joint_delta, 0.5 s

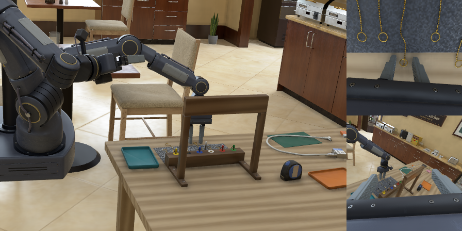R joints 29 -29 -27 130 63 81 36, 293 -290 431, 80 60 -7, 56 -70 43, 110. L joints -7 78 -10 39 -2 64 -84, 667 108 15, 0 -14 -99, -100 1 0, 32. Torso joints 539. Camera 46 -1637 789, 27 90 -34, 96 -25 9

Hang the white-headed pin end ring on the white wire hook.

R500501501500501499500500 L501505500496500499500484
